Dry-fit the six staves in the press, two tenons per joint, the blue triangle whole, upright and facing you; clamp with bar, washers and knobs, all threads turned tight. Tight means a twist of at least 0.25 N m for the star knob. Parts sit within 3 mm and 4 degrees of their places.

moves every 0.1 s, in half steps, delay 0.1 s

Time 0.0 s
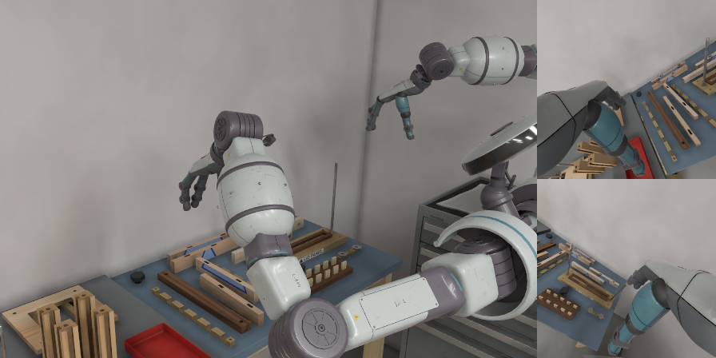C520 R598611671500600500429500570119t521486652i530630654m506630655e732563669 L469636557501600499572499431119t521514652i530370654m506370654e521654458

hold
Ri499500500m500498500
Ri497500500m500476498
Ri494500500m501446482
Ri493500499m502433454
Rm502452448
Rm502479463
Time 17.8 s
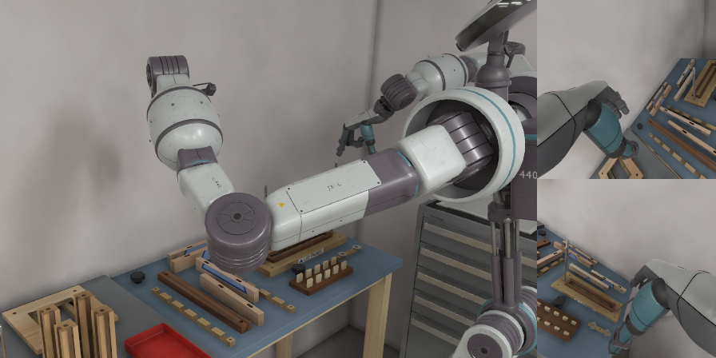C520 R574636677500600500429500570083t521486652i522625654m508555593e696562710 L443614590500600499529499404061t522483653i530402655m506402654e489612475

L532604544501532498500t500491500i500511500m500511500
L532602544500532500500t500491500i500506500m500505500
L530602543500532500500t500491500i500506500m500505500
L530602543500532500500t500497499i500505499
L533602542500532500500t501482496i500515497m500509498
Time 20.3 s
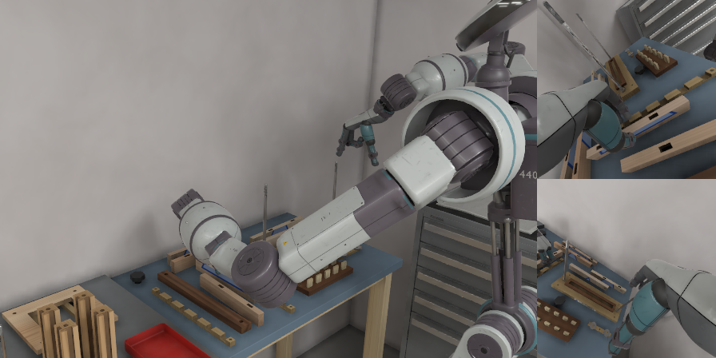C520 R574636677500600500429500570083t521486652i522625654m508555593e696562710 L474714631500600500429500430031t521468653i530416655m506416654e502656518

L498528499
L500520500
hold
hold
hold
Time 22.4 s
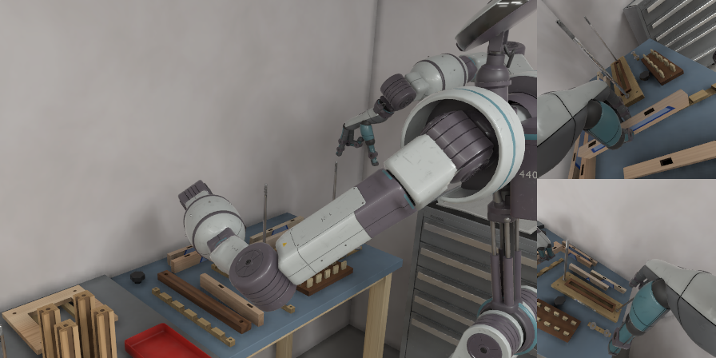C520 R574636677500600500429500570083t521486652i522625654m508555593e696561710 L479705631499600500436500423013t521458653i530426654m506425654e501655513

L605480504500444500500i499516494
L613488502501440498500
L615488504501440498500m500508497
L613488502501440498500
L615488504501440498500
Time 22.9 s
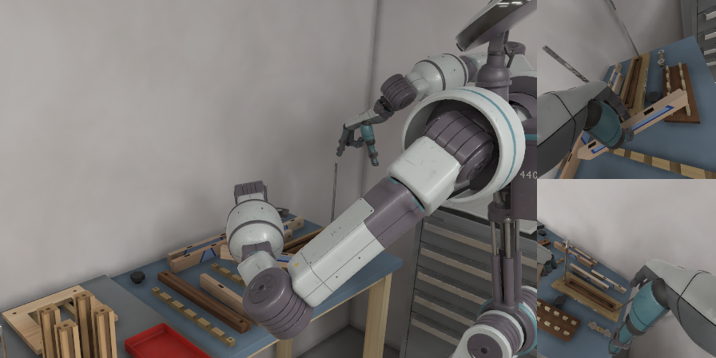C520 R574636677500600500429500570083t521486652i522625654m508555593e696562710 L507700632499600499483499402013t521458653i529425654m506425654e509661498

L615490504501438498500e575572506
L614490505500438500500e589582524
L614490505500440500500
L614488505499440502500t503476492
L610492507499440502500
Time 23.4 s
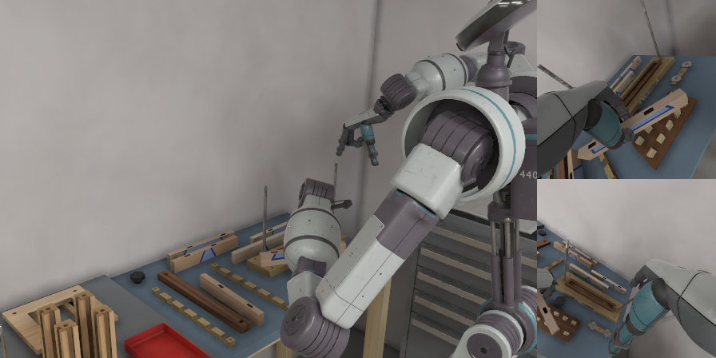C520 R574635677500600500429500570083t521486652i522625654m508555593e696561710 L536697633500600501537500407013t521458653i529425654m505425654e529679500

L598492516499446502500
L568498536497458500500
L531506558497472500500t502477492i500515495
L493512582497486500500
L468516596t502478492m501507497e494494588
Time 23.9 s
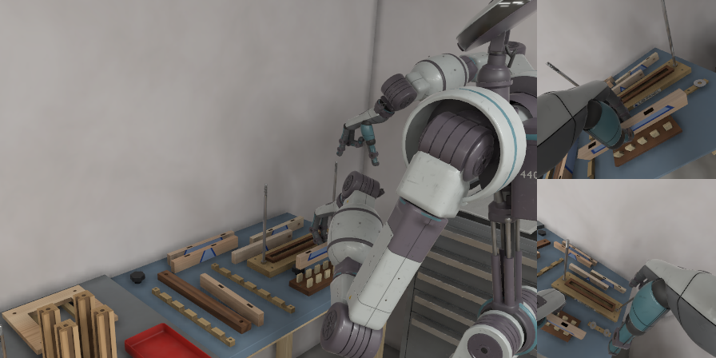C520 R575635677500600501429500570083t521486652i522625654m508555593e696561710 L553696642500600501570501428013t521459653i529425654m505425654e552693520

L456516602e484486585
L455518604e477480580
L455514604e452464577
L456514602e452460574
L455516596e472468571
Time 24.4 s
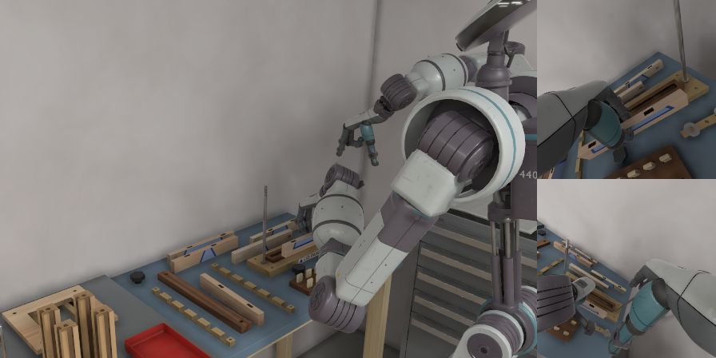C520 R575635677500600501429500570083t521486652i522625654m508555593e696561710 L542700669500600499570500429013t521459653i529425654m506425654e547689542

L460516590e491476566
L470512570e496482552
L481504546e498486533
L491504518
L495500506
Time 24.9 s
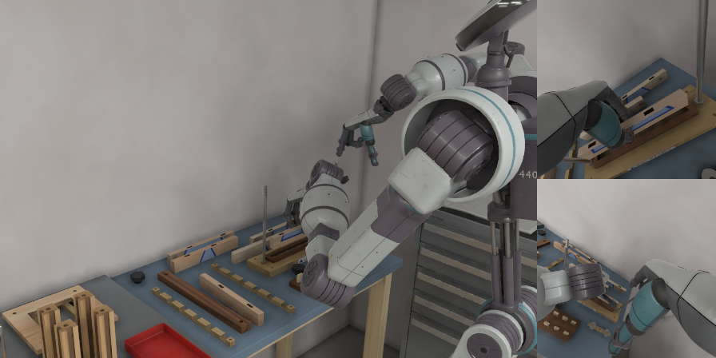C520 R574636677500600500429500570083t521486652i522625654m508555593e696561710 L534703687500600499570500429013t521459653i529425654m506424654e543682558

hold
hold
L501504498493500500500
L502506497484498501500
L502512497482498501500
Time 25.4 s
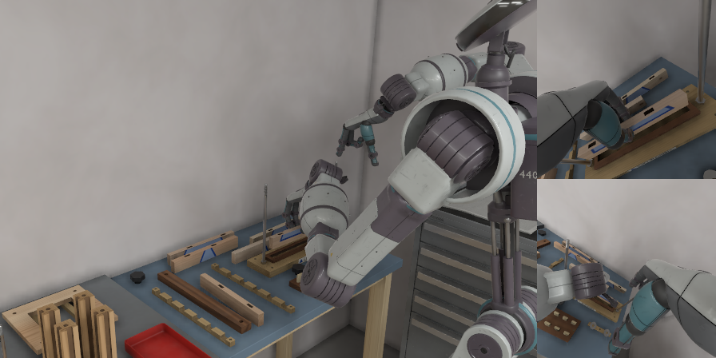C520 R574636677500600500429500570083t521486652i522625654m508555593e696561710 L534704687500600496570498429013t521459653i529425654m506425654e543682559

L501516498483500502500
L501516498
L500512500497500500500
L498508503
L495502506
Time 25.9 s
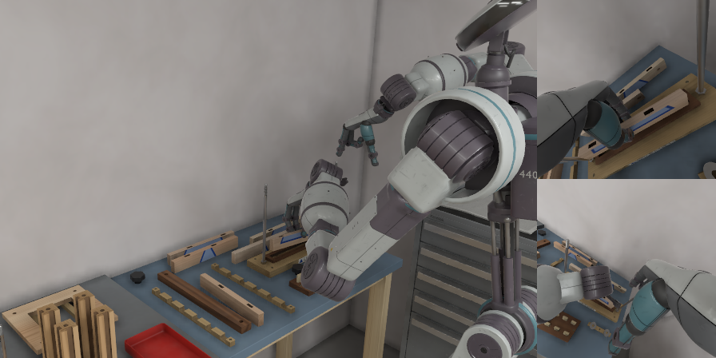C520 R574636677500600500429500570083t521486652i522625654m508555593e696561710 L534708686499599487571492430013t521459653i529425654m506424654e543680564

L494500508
L495502506
L500504503504500505500
L508506496508500509500
L512508494510502510500
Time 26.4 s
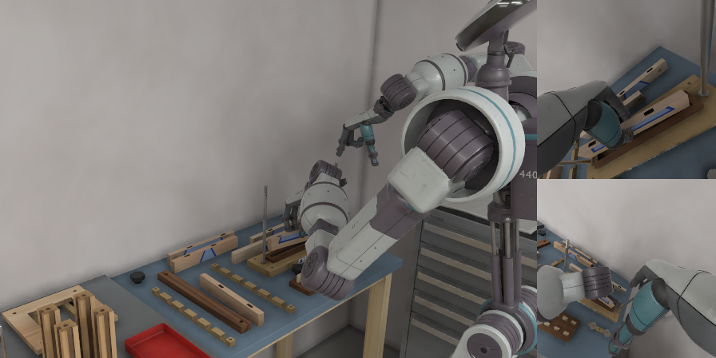C520 R574636677500600500429500570083t521486652i522625654m508555593e696561710 L533708688497599489571494430013t520459653i529426654m506424654e543680564

L512510497510502510500
L508510499509500504500
L504514501508500496500
L500514500508500493500
L498514499508500493500
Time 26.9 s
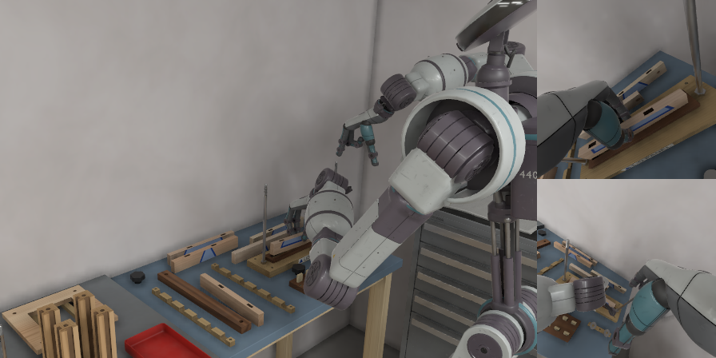C520 R574636677500600500429500570083t521486652i522625654m508555593e696561710 L535711687494600497571502429013t520459653i529425654m506424654e545683559

L500514497506500492500
L498514496506502492500
L497510498
L497508498
hold
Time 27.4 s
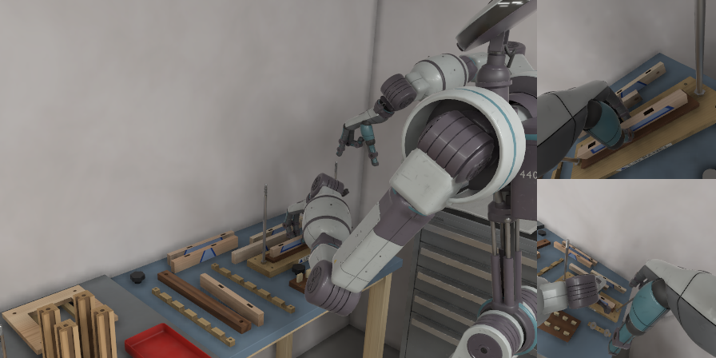C520 R575636677500600500429500570083t521486652i522625654m508555593e696561710 L534713687499600502570502429013t521459653i529425654m506425654e545685554

Lt503477492i500516494m500508497
hold
L498508499
Rt500502500i499498500 Lt502482494i500512496m500506498
Rt500505501i499494500 Lt501494498i500504498m500502499
Rt500508501i500492500 L498506499t500501500i500499500m500499500
Rt500509501i500494499 L498502499
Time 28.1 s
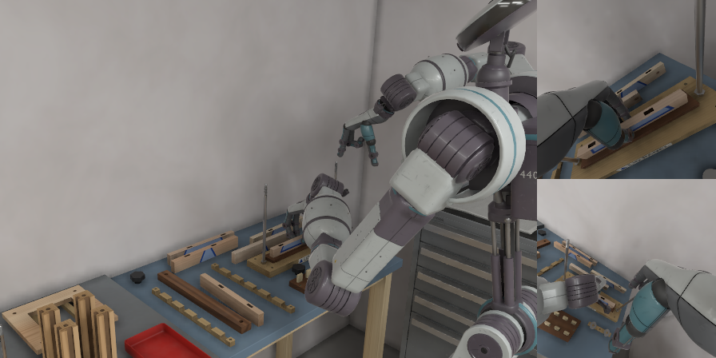C520 R575636677500600500429500570078t522489652i521619656m508555593e696561710 L534714686499600502570502429014t521459653i530425654m506425654e545685554

R498500499t500510500i500495498 L498492499i500499500m500499500e492494501
R498502499t500510500i500494499 L497470500t500501500m500499500e488490506
R497504498t500511500i500492500 L494452501t500503500i500497500m500497500e484488511
R498506496t500511500i500491500 L481438498t500507500i500493500m500494500
R498506496t500511500i500490500 L461432498502500501500
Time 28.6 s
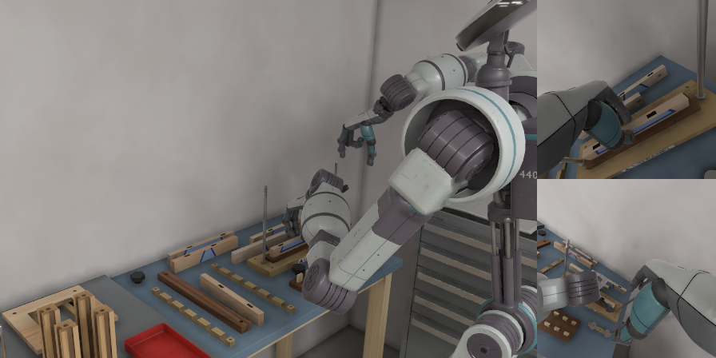C520 R574636677500600501429500570057t522504653i521609655m508555593e696561710 L534708686499600502570502429019t521462653i530423654m506422654e543684555

R497504498t500511500i500489500 L437426500503500502500i500496500
R495508496t499511500i500489500 L421432498503500502500t501501500e440462503
R495510496500502500500t500510500i501489500 L412434497503500502500e431456498
R494510495t500509500i501489500 L410436497504500505500e440460497
R492514491t500509500i501489500 L410438497504500505500e451466498
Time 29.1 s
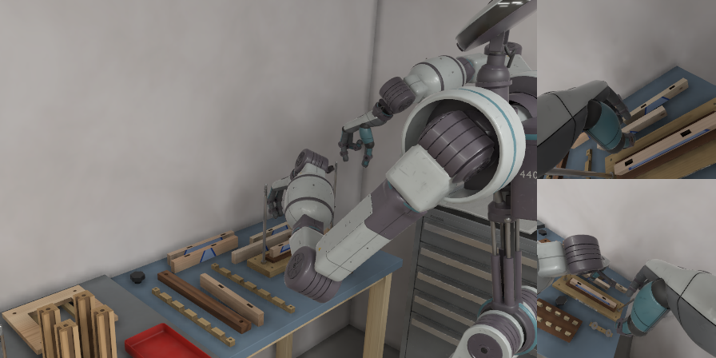C520 R573638676500600500429500571032t521521653i522592655m508555593e694562711 L517690686496600504570506429030t521467653i530416654m506417654e531676556

R490520487t500509500i501489500 L411436498505500504500e456466499
R486526485500502503500t500510500i500495500 L410434497505500504500e456462499
R482532481500504503500t500506500 L410436497505500504500
R477538478500504500500t501510498i502487497m500500498 L408438496505498504500
R474544475500504500500t500499500i500498500m500499500 L410438497505500504500
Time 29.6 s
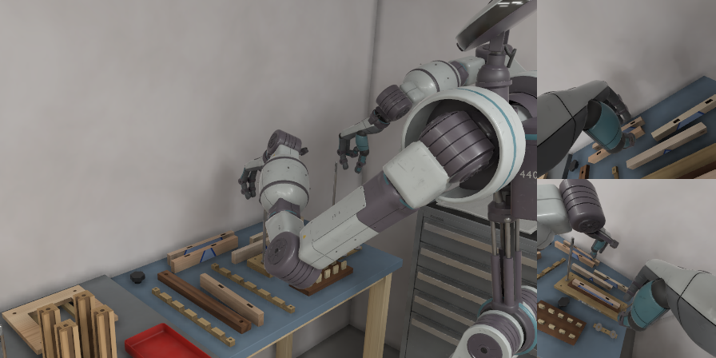C520 R570643672499600501430499572013t521534653i523580655m508555593e686564712 L494674685493599508570511429030t521467653i530416654m506417654e519666556

R470552470502504501500t500501500m500500501e427518508 L411446498504500505500
R468562463502506501500t500505499i500497499m500500501e414526508 L417460498504500505500
R460572457502508504500t502521494i503480493m500500497e399538504 L430496497505500504500
R453582452502508504500t500500501i500502501m500500499e390552500 L440538497505500504500
R450586450502506504500t499495502m500500501e386560492 L450572497506500505500
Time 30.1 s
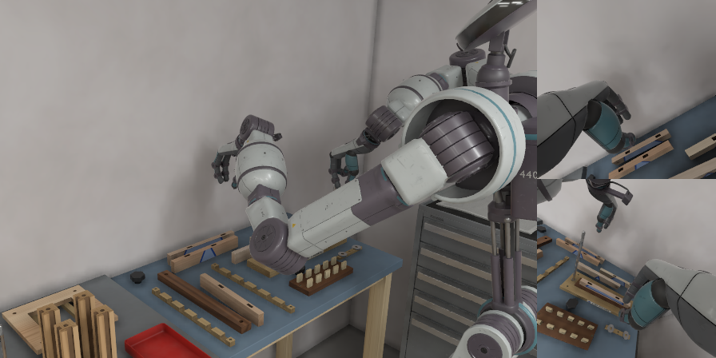C520 R562658664498600502434497575000t522543651i525568652m508554592e666570714 L472663685489599511569515430030t521467653i530416654m506417654e511658556

R451586448503506502500e387564488 L457594498505500506500
R451586448503508502500e392570481 L461608498504500505500
R451584448502508504500e398572473 L463606500505500504500
R450584450502508504500e404570468 L461604498506500505500
R453588450500508503500e409576462 L465610496505500506500
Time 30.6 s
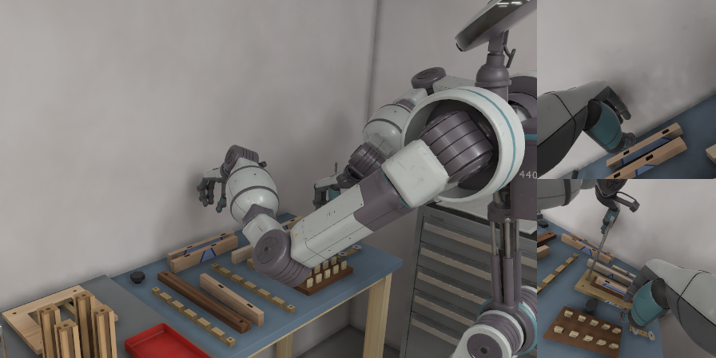C520 R549681650495600504440494579007t521539653i524577655m508554593e637587710 L459685685486598514569520430030t521467653i530416654m506417654e513663550

R451586448502508504500e414578458 L467604498505500506500
R453584450503508502500e420576453 L468592499
R456582452503506502500e430572450 L477572500503500502500
R458576456502506504500e440564453 L486548499503500502500
R468558466 L496524499
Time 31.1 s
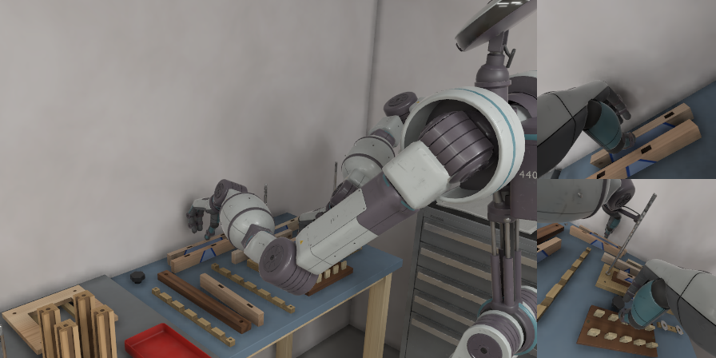C520 R536703637494600506445491583007t521539653i524577655m508554593e615607699 L450710684483597517568524431030t521467653i530416654m506417654e517668549

R480538477502504501500
R492516491
R500506497
hold
L500502500
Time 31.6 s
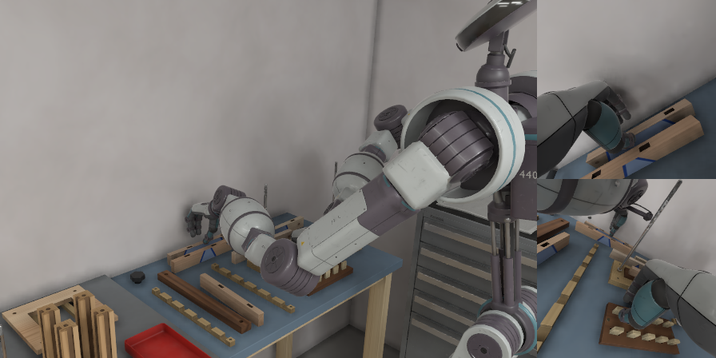C520 R531712632493599508448490585007t521539653i524577655m508554593e608615692 L449712684482597518568526431030t521467653i530416654m506417654e518668549

hold
hold
R497512500
R496526502
R499534502e499516494
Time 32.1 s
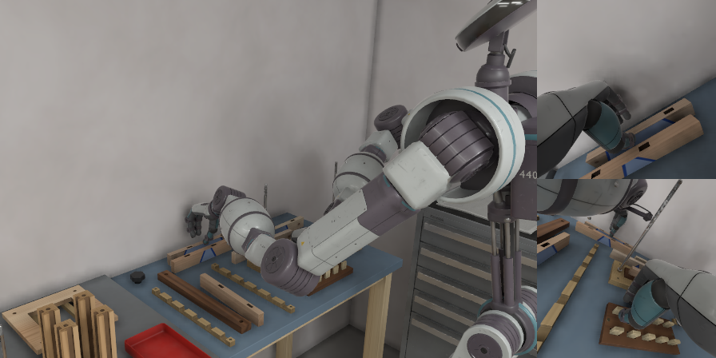C520 R531713632493599507448490585007t521539653i524577655m508554593e608615692 L449713684482597518568526431030t521467653i530416654m506417654e518668549

R500530500e499512494
R500518500e500506497
hold
hold
hold
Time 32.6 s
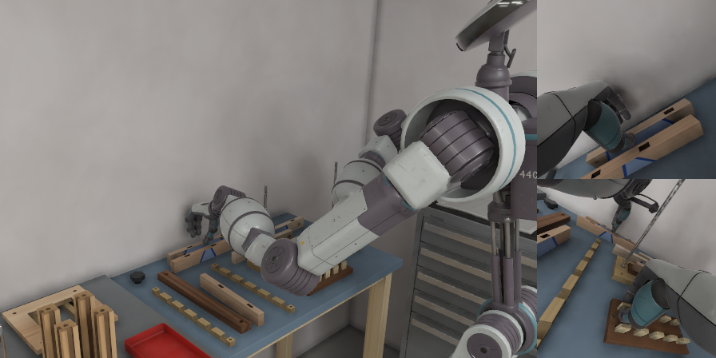C520 R531719632493599507448490585007t521539653i524577655m508554593e608618691 L449713684482597518568526431030t521467653i530416654m506417654e518668549

Rt500502500i500497500
Rt500506500i500494500
Ri500493500
Rt500505500i501493500
Rt500504500i501493500
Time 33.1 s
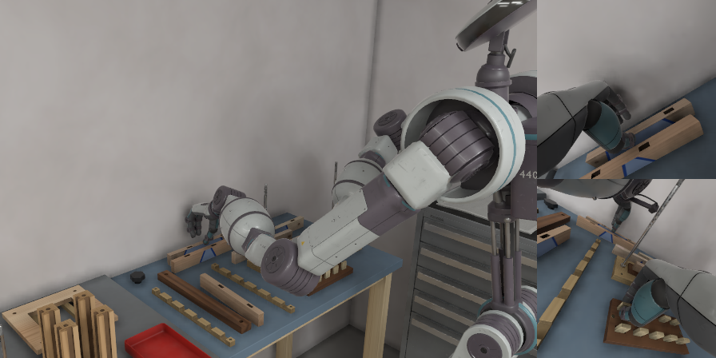C520 R531719632493599507448490585000t521544653i524572656m508554593e608618691 L449713684482597518568526431030t521467653i530416654m506417654e518668549

Rt501500500i501495500
Rt502514495i503484494m500500498
Rt504529487i506470485m500499496
R500500500t506541480i508462478
R501492498t506541480m500500496
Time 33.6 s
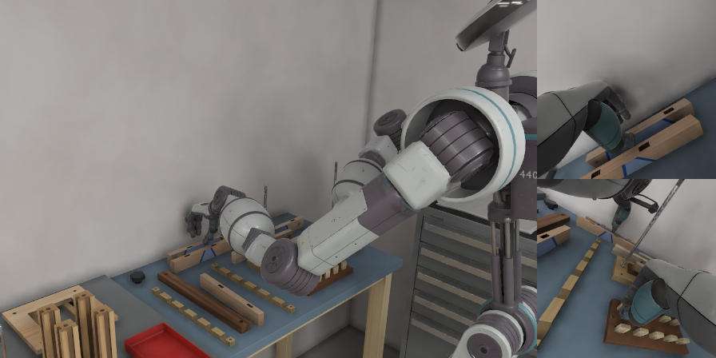C520 R531719632493599507448490585000t521545653i525566655m508554590e608618691 L449713684482597518568526431030t521467653i530416654m506417654e518668549

R500482500t506540481i508461478m500500496
R499466504m500500496
R497454510t507539482m500500496e505468514
R491448526e510458520
R484452545i508460477m500500496e519454524
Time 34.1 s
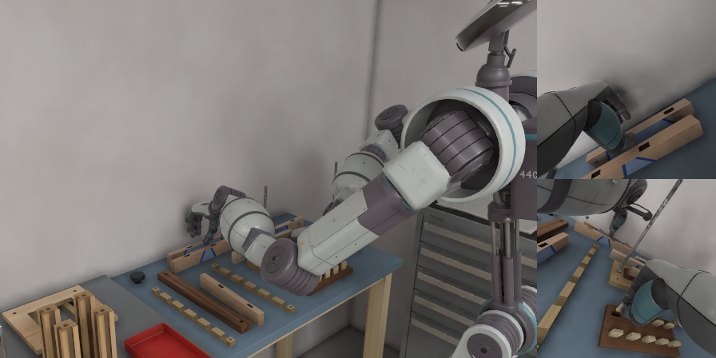C520 R530711634493599507448490585000t519547652i525567655m508554584e609615693 L449713684482597518568526431030t521467653i530416654m506417654e518668549

R476466569500500500500e528458529
R470476587t508539481m500500497e534460531
R468482596t509539481m500501497e536466529
R468482596e534466525
R469482592e532470521
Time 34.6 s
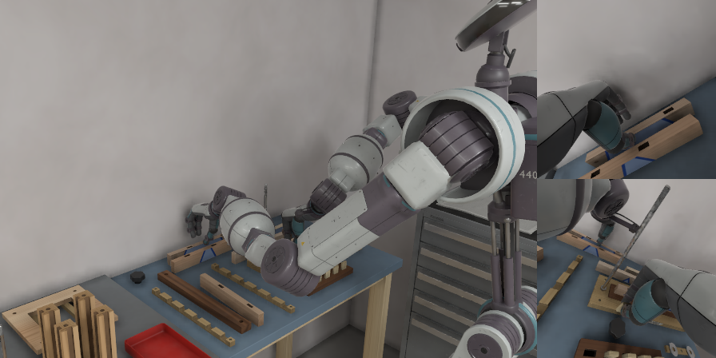C520 R523703654493599507448490585000t519547652i525567655m509555579e615604700 L449713684482597518568526431030t521467653i530416654m506417654e518668549

R472484581e526476515
R479490562e519484512
R486494539e512490507
R494498518e506496505
R498498506
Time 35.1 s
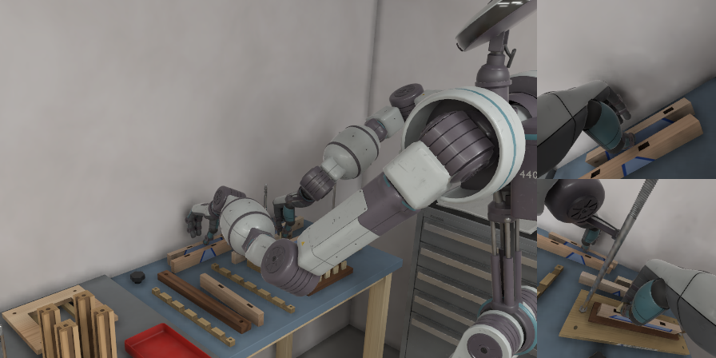C520 R517701670493600507448490585000t519547652i525567655m509555579e621598703 L449713684482597518568526431030t521467653i530416654m506417654e518668549

hold
hold
R500508497504500501500
R498518496507500500500t510539481m500501500
R498522496
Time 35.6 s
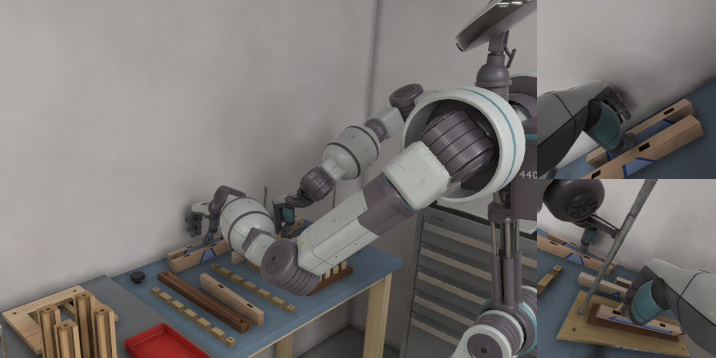C520 R517701670492599509448488584000t519547652i525567655m509555579e621599703 L449712684482597518568526431030t521467653i530416654m506417654e518668549

R498516499
R500512500
R500512500
R500512500
R501510498
